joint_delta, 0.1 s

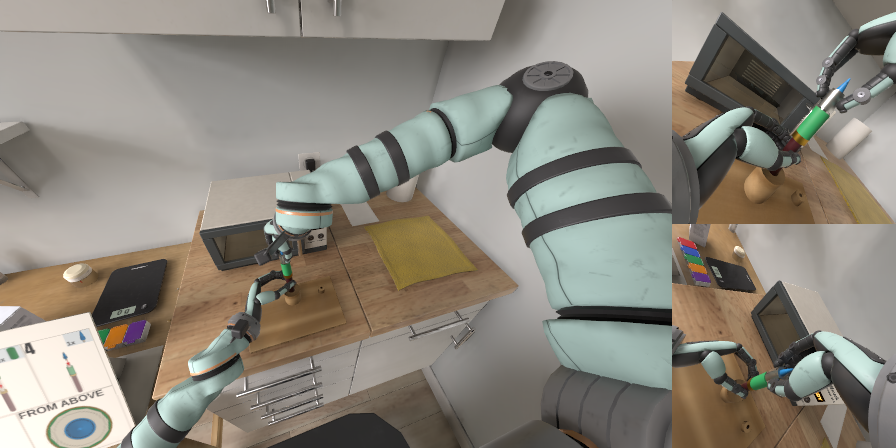R joints 116 48 -101 118 -128 64 -116, 442 -23 312, -2 -4 -100, 92 40 -4, 15, tips 13 25 104, 19 52 105, 5 53 105. L joints 16 25 -43 115 -10 -28 137, 439 -24 225, 26 -96 -8, -97 -26 0, 9, tips 13 -28 106, 19 -50 104, 3 -50 102. Torso joints 296. Base. Camera 114 -27 673, 71 -24 -66, -30 -95 2

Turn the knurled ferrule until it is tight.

R543417484471473685690485t501511497i499497499m500496499 L500500500500500501500491t501481493i499509497m501509496 B500500500
